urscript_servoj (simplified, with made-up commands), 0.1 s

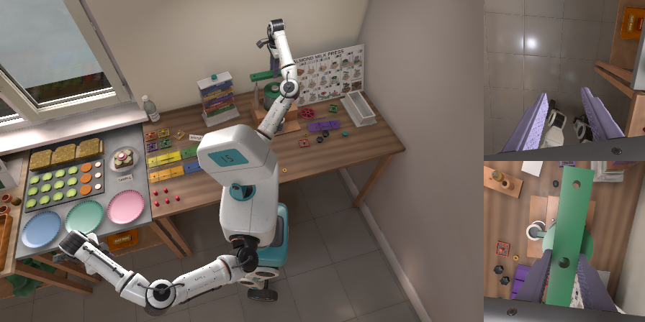R joints 47 136 -47 50 -71 115 -89, -20 -726 364, 1 0 -100, 34 -94 0, 39. L joints 124 35 -107 62 113 -106 -119, 538 293 308, 0 0 -100, 56 -83 0, 53. Torso joints 387. Base. Camera -32 492 1391, 10 -53 -84, -99 -10 -5
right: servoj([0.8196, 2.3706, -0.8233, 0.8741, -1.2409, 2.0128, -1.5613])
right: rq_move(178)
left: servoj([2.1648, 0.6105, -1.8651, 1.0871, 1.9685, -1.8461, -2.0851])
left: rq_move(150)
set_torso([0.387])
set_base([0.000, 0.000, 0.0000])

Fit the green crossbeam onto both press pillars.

right: servoj([0.8251, 2.3479, -0.8735, 0.8368, -1.2548, 1.9766, -1.6263])
right: rq_move(194)
left: servoj([2.1626, 0.6137, -1.8660, 1.0900, 1.9674, -1.8430, -2.0860])
set_torso([0.389])
set_base([0.000, 0.000, -0.0001])
